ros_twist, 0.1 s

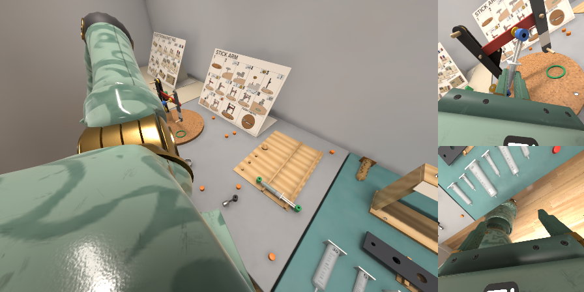R 346 -222 254, 0 0 -100, 0 -100 0, 110. L 140 685 108, 93 29 -23, 7 -74 -67, 13. Base. Head 66 46. Camera 161 74 456, 28 64 -72, 91 -41 0

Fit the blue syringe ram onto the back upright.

right_twist: {linear: {x: 0.000, y: 0.000, z: 0.000}, angular: {x: 0.00, y: 0.00, z: 0.00}}
right_gripper: {position: 0.110}
left_twist: {linear: {x: 0.003, y: 0.006, z: 0.002}, angular: {x: 0.07, y: -0.03, z: -0.09}}
left_gripper: {position: 0.000}
cmd_vel: {linear: {x: 0.000, y: 0.000}, angular: {z: 0.00}}
head: {pan: 0.00, tilt: 0.00}
